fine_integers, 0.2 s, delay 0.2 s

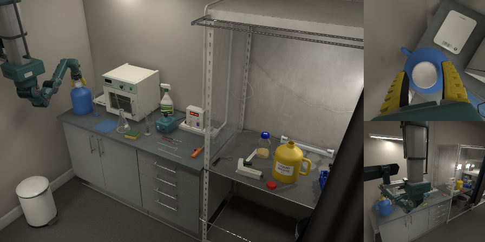R 244 -577 246, 26 -27 -93, -71 -71 0, 74. Base. Camera -1813 1051 1369, 47 -72 -51, -84 -54 -1
24366,-57731,24573,27192,-11250,5305,7422,0,0,0

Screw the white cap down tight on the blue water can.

24445,-57553,24443,30778,-313,5939,7374,-25,-2,0
